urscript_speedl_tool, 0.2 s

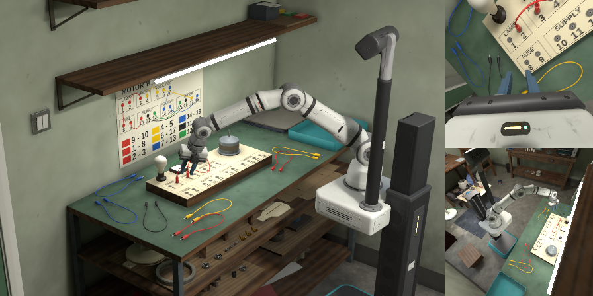R -137 1181 2449, -28 94 19, 94 23 26, 29. Base. Camera 1337, 0 40 92, 100 -1 0

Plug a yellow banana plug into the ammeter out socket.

speedl(in_tool([-0.115, 0.000, 0.020, 0.18, -1.10, 0.88]), a=5)
rq_move(189)
set_base([0.000, 0.000, 0.00])
